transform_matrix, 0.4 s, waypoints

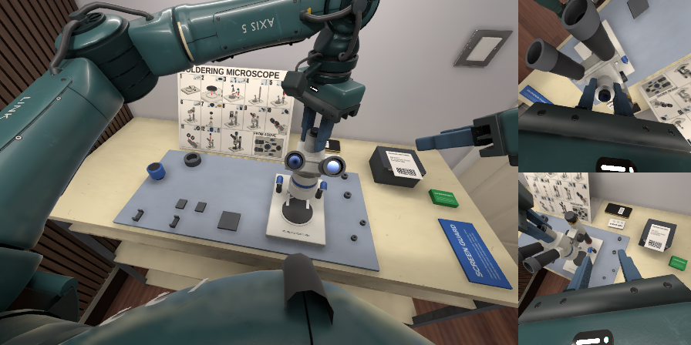R 413 -227 1156, 61 36 -71, 51 -86 0, 48. L 441 -37 1111, 0 -1 -100, 76 65 0, 29. Base. Head 10 46. Camera 109 14 1347, 68 12 -72, 17 -99 0
right matrix: 0.606 0.515 0.607 0.413 0.364 -0.857 0.364 -0.227 0.707 0.001 -0.707 1.156; gripper: 0.048
left matrix: -0.651 0.759 0.003 0.441 0.759 0.651 -0.009 -0.037 -0.009 -0.004 -1.000 1.111; gripper: 0.029
base: 0.000 0.000 0.000
head: 0.173 0.802

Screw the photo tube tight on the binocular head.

left matrix: -0.188 0.982 -0.001 0.440 0.982 0.188 -0.009 -0.036 -0.008 -0.003 -1.000 1.111; gripper: 0.023
head: 0.171 0.801
